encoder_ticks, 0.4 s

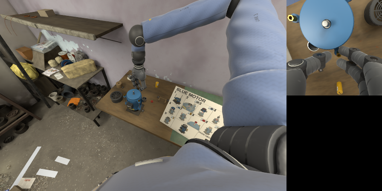R joints 114 40 -116 123 -71 9 150, 637 -182 188, 1 1 -100, 94 35 1, 12, tips 0 -17 177, 15 19 179, -15 16 178. Torso joints 749. Base. Head -20 49. Camera 130 -32 711, 61 -22 -76, -34 -94 0
3344,2500,731,3449,1235,2153,3757,12,0,-17,177,15,19,179,-15,16,178,749,0,0,2048,1823,2605

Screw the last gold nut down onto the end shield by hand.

3343,2505,728,3439,1232,2156,3742,10,0,-17,177,15,15,178,-15,16,178,749,0,0,2048,1824,2604
